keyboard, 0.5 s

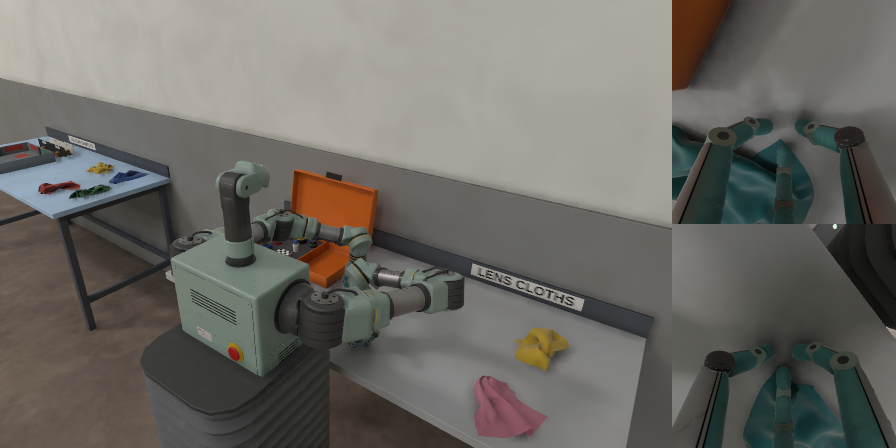R 83 947 1119, 1 99 -10, -92 5 38, 24, tips 0 -21 146, 17 10 145, -17 10 146. L 83 949 1390, 0 100 10, 85 -5 52, 30, tips 0 23 147, 20 -12 147, -20 -12 146. Base. Camera 966, 0 43 90, 100 -1 0

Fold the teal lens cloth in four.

R> a3 r11 w18 i3 q2 j1 z4 thumb 0 -2 1 index 3 2 2 middle -4 2 2 L> d2 r13 s3 k1 e2 x3 index 2 -1 1
